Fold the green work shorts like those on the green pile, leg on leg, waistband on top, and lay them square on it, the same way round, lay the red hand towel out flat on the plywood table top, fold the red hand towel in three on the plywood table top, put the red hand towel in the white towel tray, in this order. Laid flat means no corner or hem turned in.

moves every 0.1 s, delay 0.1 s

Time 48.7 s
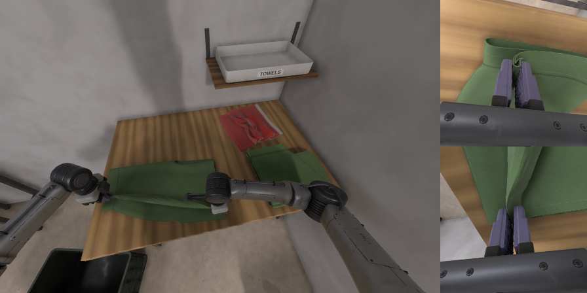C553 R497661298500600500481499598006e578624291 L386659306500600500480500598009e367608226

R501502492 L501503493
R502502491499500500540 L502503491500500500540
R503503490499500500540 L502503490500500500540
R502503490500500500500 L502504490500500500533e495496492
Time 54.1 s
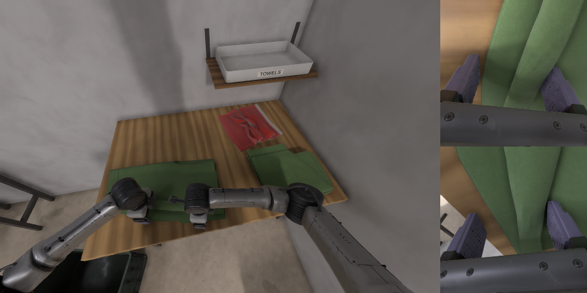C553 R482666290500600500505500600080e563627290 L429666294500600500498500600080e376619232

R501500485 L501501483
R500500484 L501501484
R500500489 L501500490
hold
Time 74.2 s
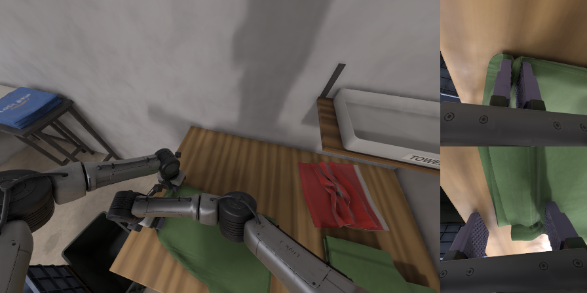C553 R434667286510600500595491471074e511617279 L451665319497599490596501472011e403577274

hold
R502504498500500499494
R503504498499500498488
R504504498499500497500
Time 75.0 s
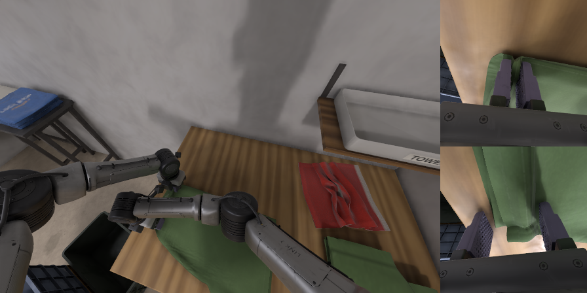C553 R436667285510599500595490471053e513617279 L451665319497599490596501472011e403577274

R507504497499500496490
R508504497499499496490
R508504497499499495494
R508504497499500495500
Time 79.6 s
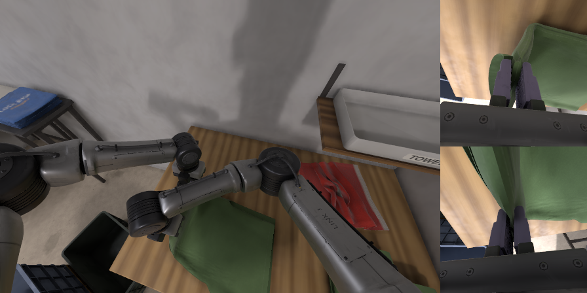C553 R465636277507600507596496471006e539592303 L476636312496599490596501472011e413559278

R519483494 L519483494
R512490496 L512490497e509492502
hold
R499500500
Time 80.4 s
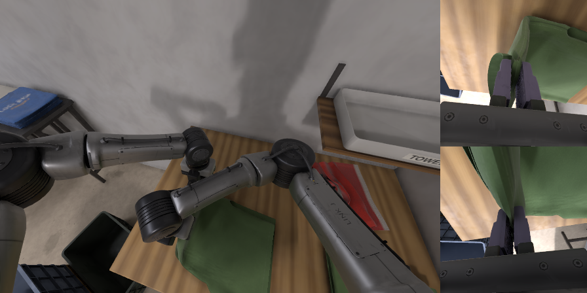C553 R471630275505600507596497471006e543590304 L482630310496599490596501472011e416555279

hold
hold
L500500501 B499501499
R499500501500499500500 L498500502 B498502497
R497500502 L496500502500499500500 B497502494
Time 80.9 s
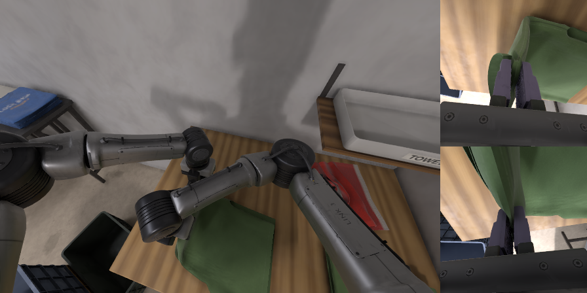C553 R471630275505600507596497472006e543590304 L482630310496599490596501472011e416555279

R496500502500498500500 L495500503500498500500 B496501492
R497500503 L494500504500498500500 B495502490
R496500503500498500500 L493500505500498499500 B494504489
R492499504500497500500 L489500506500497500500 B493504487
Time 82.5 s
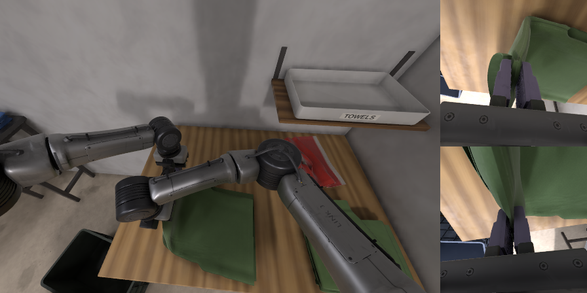C553 R455630284504600509600497493006e532587302 L458630321499599490600500493011e402557273

R485500505500496500500 L479500506500495500500 B487504477
R485499505500496500500 L479499505500495500500e490499494 B487503477
R486499505500496500500 L481500505500496500500e492498495 B487503478
R487500504500496500500 L482500505500496500500e492499495 B488503479
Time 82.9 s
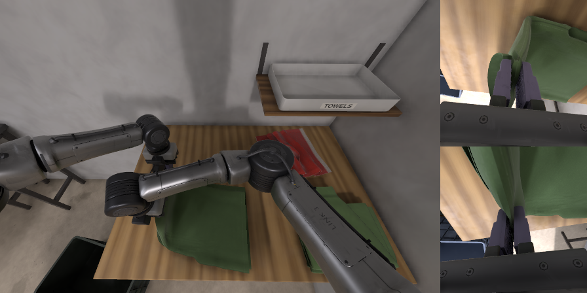C553 R449630286504600509600496500006e527586300 L449630323500599489600500500011e398557270

R486500503500496501500 L481500504501496500500 B489502480
R487500503500496501500 L482499504501496500500 B489501482
R489500503500496500500 L484499504500496500500 B490501483
R490500502500497500500 L486500502500497500500 B491502484
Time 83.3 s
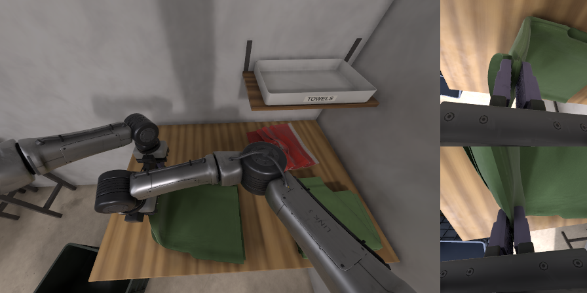C553 R444630287503600509600497506006e523586298 L441630325501599489600500506011e394558268

R489499502501497500500 L486500502500498500500 B492502486
R490499502 L487500502500498500500 B493501488
R493500502500498500500 L490500502500498500500 B494500490
R495500501 L493500502501498500500 B495500492
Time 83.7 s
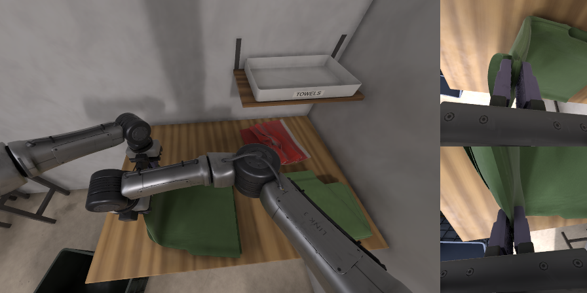C553 R440630288503600509599497510006e519585296 L436630325501599489600500510011e392559266

R496500501500499501500 L495499501 B496500494
R496499500 L495499500500499500500 B498500496
hold
hold
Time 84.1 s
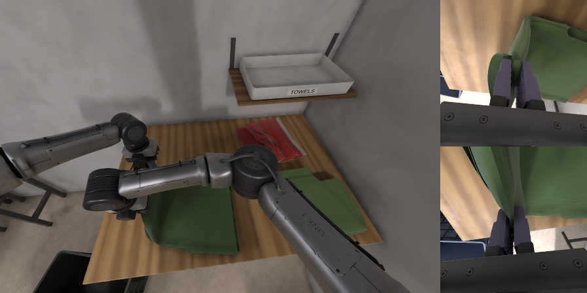C553 R438630288502600509599497511006e519585296 L434630325501599489599500511011e391559266

hold
hold
hold
hold
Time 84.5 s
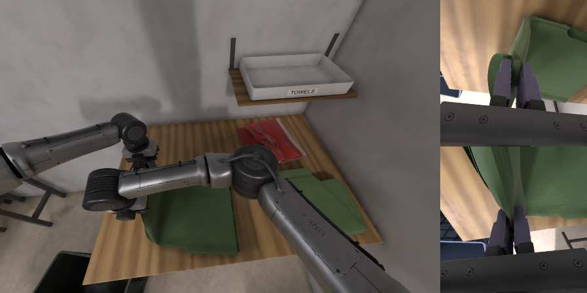C553 R438630288502600509599497510006e519585296 L434630325501599489599500511011e391559266

hold
R510490501 L510490501
R519480501500500501500 L520480501
R524477502 L525477502
R524479502500500501500 L524479502
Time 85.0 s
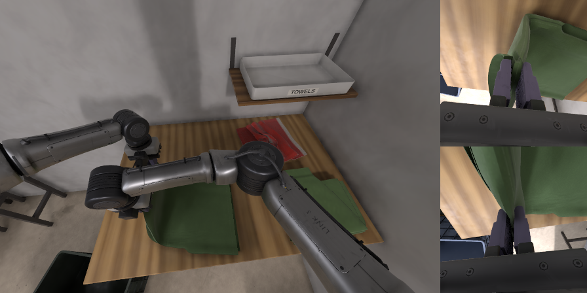C553 R444625289501600509599498511006e525582299 L440625326501599490599500511011e394556267

R523483501 L523482501e514489507
R523486501501500501500 L523485502e515489507
R524490501 L523490503
R524493502 L524494503
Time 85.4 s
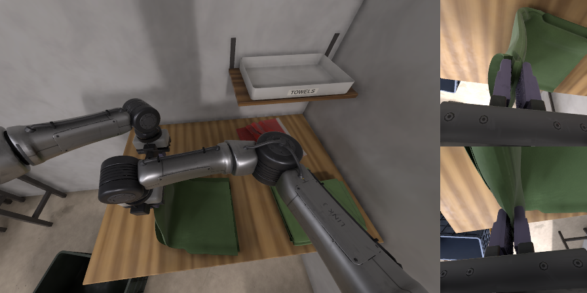C553 R454618289499599511599500511006e535580303 L450618326501599489599500511011e400552270

R523497502 L524497503501501500500
R523500502 L524500503
R525502503 L524501503e517500509
R525502503 L524502503e519498509
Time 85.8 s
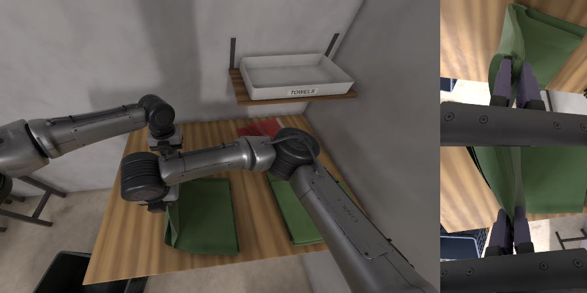C553 R466617290499599510599500511006e545581306 L462617327501599490599500510011e407552274

R524502503 L524502503
R524502502 L524503503
R524503502e526499503 L524503503
R523504502 L524504503
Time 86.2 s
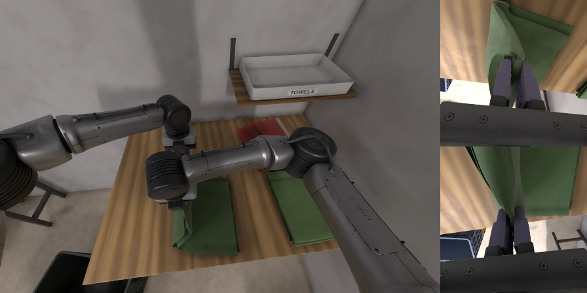C553 R475618291499599510599500511006e556581307 L471618328501599490599500510011e415553278

R523505502 L523505503
R522507502 L522507503
R522510502 L521510502e519505507
R522512502 L522513502e520506507
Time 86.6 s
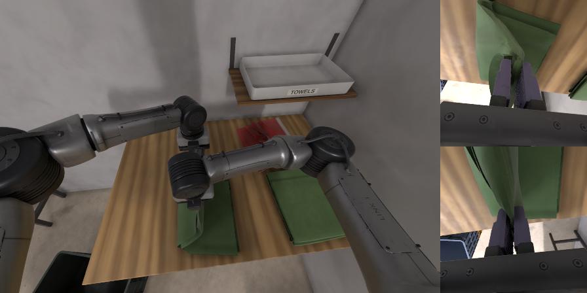C553 R485620292499599510599500511006e566583307 L481620329501599490599500510011e423555281

R521515502 L521515503e520509507
R520517502 L520517503e519511506
R519517502 L519517502
R518517502 L519517502
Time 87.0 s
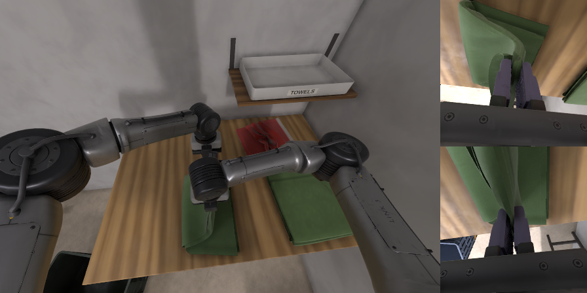C553 R494628293499599510599500511006e576587306 L490628330501599490599500510011e432560284

R518519502 L518519503
R517520501 L516520502
R516521501 L515521502
R515522501 L515522502e517514502
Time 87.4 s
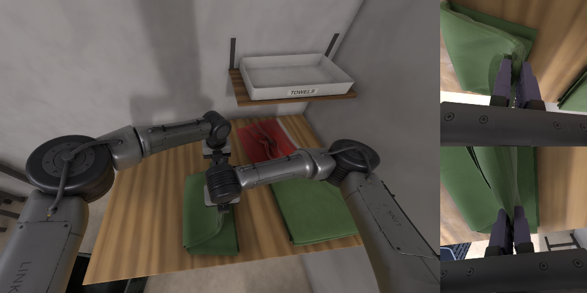C553 R502636294499599510599500511006e584592303 L498636331501599490599500510011e439567285

R514522501 L514523502e516514501
R512522501 L512522502e516515502
R510522501e507506496 L509522501e514515500
R508521501e509509495 L508521501
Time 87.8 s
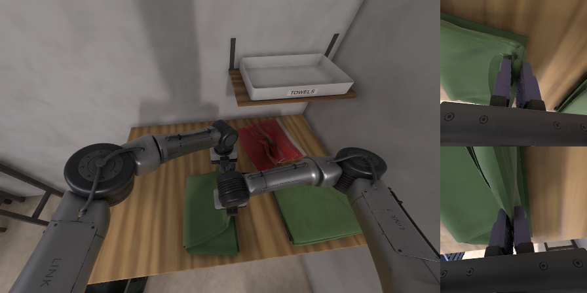C553 R508646295499599510599500511006e589596301 L504646332501599490599500510011e446573286

R507520501 L507521502
R505519500 L506519501
R503512500 L503512500
R501504500
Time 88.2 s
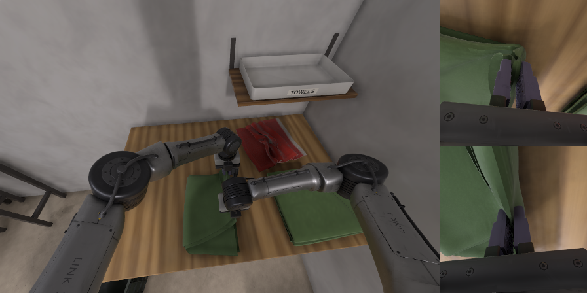C553 R510654295499599510599500511006e592600299 L507654332501599490599500510011e450579286

hold
hold
hold
hold
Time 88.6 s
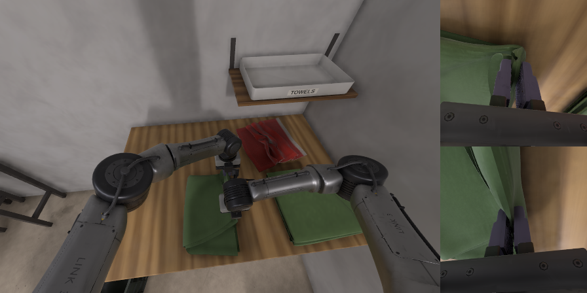C553 R511655295499599510599500511006e592600299 L507655332501599490599500510011e450579286

hold
hold
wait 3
R488488499 L488488499
R477476497 L476477498
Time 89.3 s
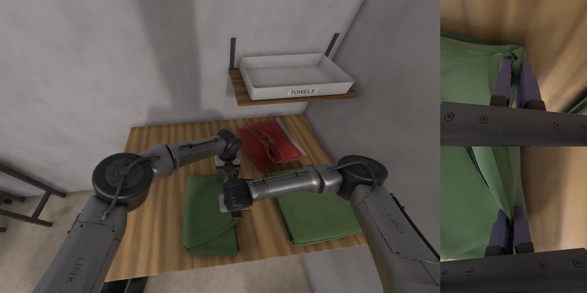C553 R509653295499599510599499511006e590600299 L505653332501599490599500510011e447577286

R470472497 L469472498
R471474497 L469473497e470477498
R473475497 L472474497e471477496
R473475497 L472476497e472480495
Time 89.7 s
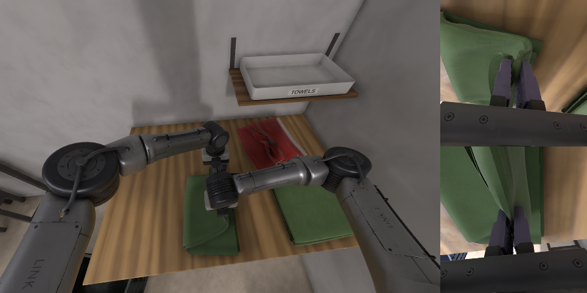C553 R495640294499599510599499511006e577596304 L491640330501600490599500510011e433568285

R471477497 L470477497e471482493
R470478496 L468478497e471484492
R469478496 L467477496e470483490
R467478497 L466477496e470485489
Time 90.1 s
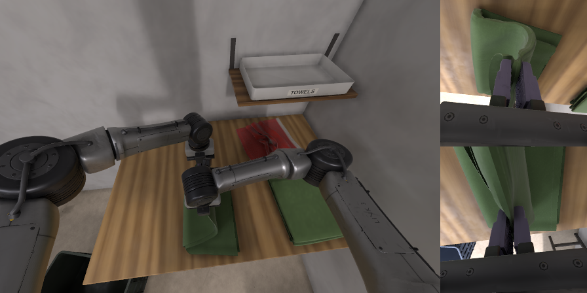C553 R484632292499599510599499511006e563590306 L479632329501600490599500510011e421560281

R464478496 L463477497e470484487
R462478496 L462478497e471485486
R464480496 L463480496e472489486
R467482496 L467482496e475490486
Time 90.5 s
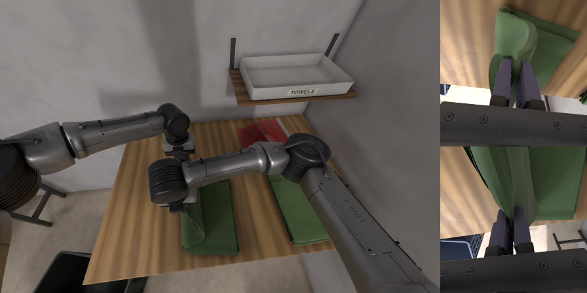C553 R468622291500599510599499511006e547585306 L463622328501600490599500510011e408554275

R473487497 L473487497e481493489
R480492498 L479491498e486494491
R487497499 L486496499
R491500499 L491500499
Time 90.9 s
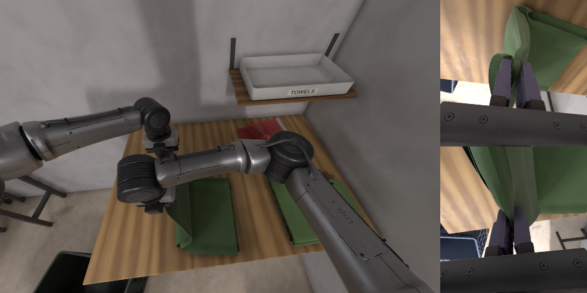C553 R458618290500599510599499511006e538582304 L453618326501599490599500510011e401552271

R494501499 L494501500
R497502500 L497502500
R503504501 L503503501
R509506501 L509506501
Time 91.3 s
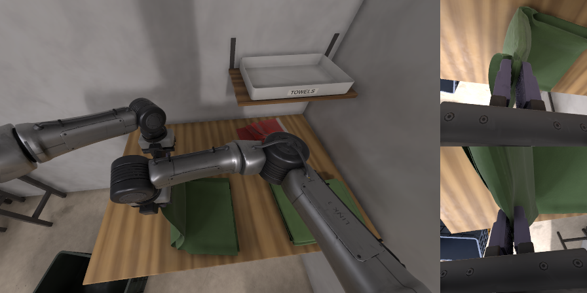C553 R457619289499599510599500511006e536583303 L452619326501599490599500510011e401552271

R518509502 L517509502
R524512502 L524513503
R529515503e529507505 L529515504
R530516503 L531516504
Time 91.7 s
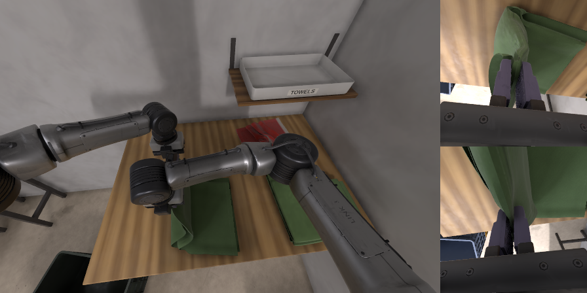C553 R467624290499599510599500511006e546586305 L462624327501599490599500510011e407556275

R530517503 L530517503e524508512
R528518503 L528518503e524509511
R526518502 L525518503e522511510
R524519502 L524519503e521513509
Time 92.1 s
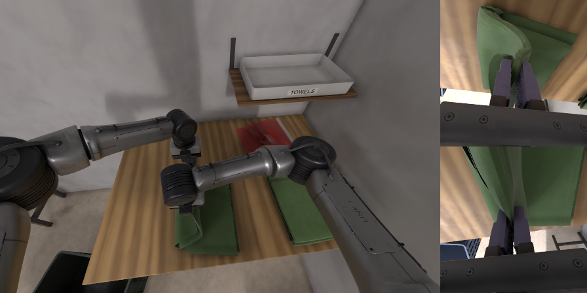C553 R479632292499599510599500511006e559590306 L474632329501599490599500510011e417560280

R523521502 L523521503e521513508
R523522502 L523523503
R523522502 L523522503
R523522502 L522522502
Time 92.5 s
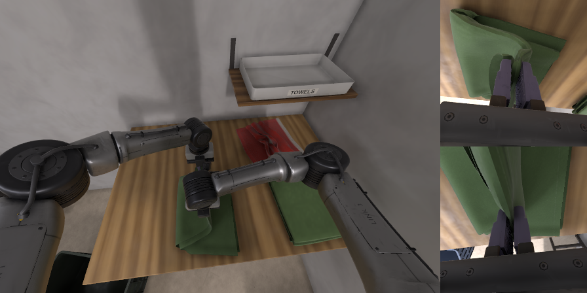C553 R489642293499599510599500511006e570595305 L484642330501599490599500510011e427567283

R521521502 L521521502
R519519502 L519519502
R517517502 L517516502
R516515502 L516515502
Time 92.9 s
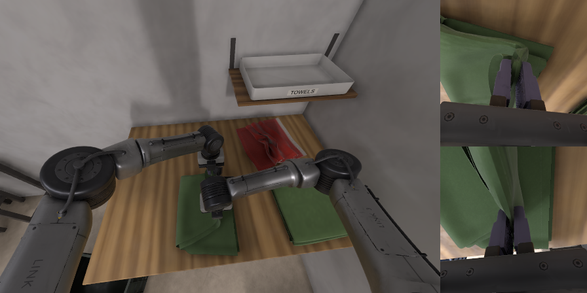C553 R498650294499599510599500511006e579600302 L493650331501599490599500510011e435574285

R515513501 L515513502e518508502
R514512501 L514512502
R512511501e513501497 L512511502
R511509501 L511510502
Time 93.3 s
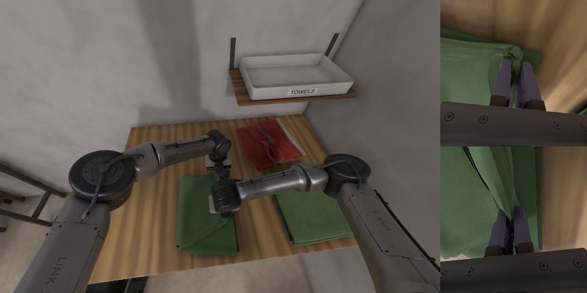C553 R504656294499599510599500511006e585601300 L499655331501599490599500510011e442578286

R507505501 L507505501
hold
hold
hold
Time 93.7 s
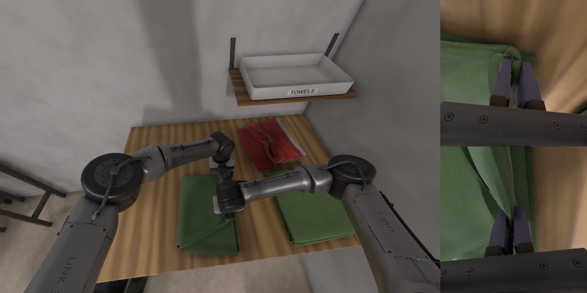C553 R506657295499599510599500511006e587601300 L501657331501599490599500510011e444579286

hold
hold
R504503502499500500500 L505503500501500500500
R507506504498500500500 L510506499502500500500
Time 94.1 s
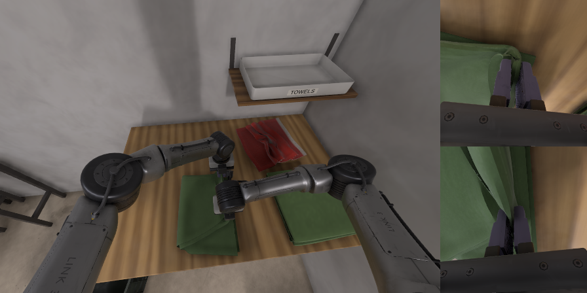C553 R506657295499600510599500511006e587602300 L501657331501600490599500511011e445579285

R508506503498500500500 L511507498502500500500
R505504502498500500509 L509505499502500500510
R502502502 L503503500501500500505
R500501502
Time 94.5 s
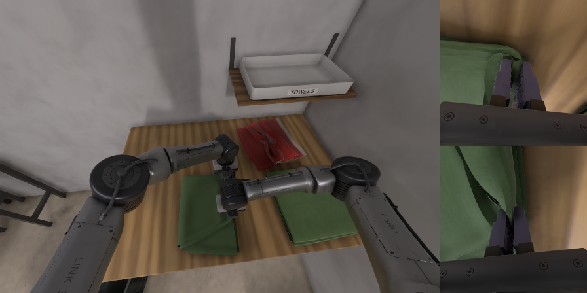C553 R508659296499600507599500511006e589602299 L505659331501600493599500511013e447581285

hold
hold
hold
L500500500500500500497
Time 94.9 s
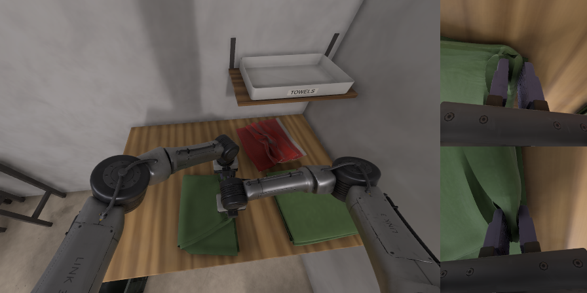C553 R508660296499600507599500511015e589602299 L505659331501600493599500510016e447581285

hold
R500500500500500500516 L500500500500500500517
hold
hold
R499500500
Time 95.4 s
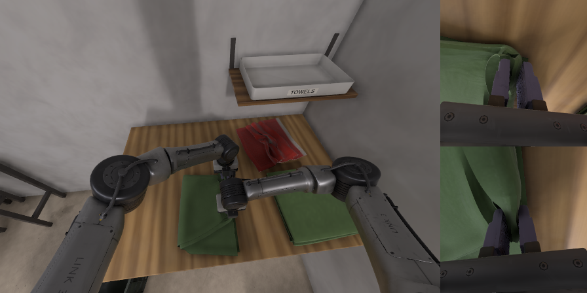C553 R508660296499600507599500511017e589602299 L505659331501600493599500510022e447581285

hold
hold
R500500500500500500515 L499501500500500500516
hold
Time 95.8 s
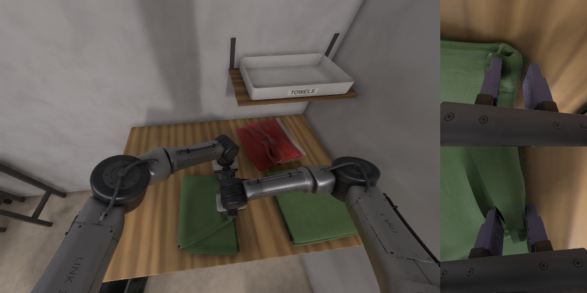C553 R508660296499600507599500511040e589602299 L504659331501600493599500510039e447581285

hold
hold
R500501500500500500516 L500500500500500500515
hold
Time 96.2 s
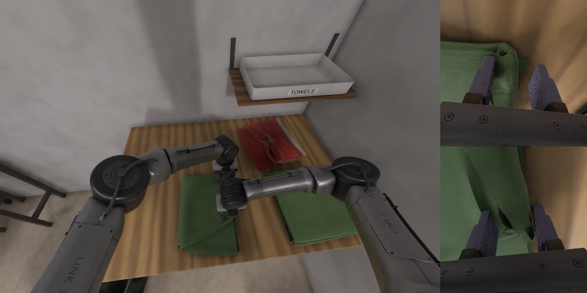C553 R508660296499600507599500511055e589602299 L504660331501600493599500510055e447581285

R499501499 L499501500
hold
R500501500 L500501499
R501505500 L501505500
